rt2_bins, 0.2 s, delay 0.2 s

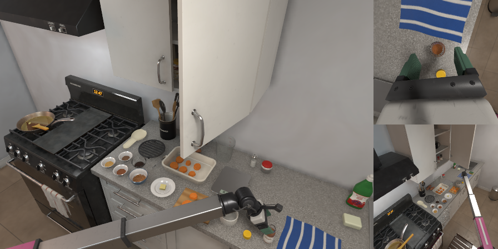R 772 -1034 128, 22 -58 -78, -93 -36 0, 74. Camera 63 -1042 1098, 70 41 -58, 50 -86 0

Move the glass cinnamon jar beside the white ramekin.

0 131 119 111 128 128 128 54
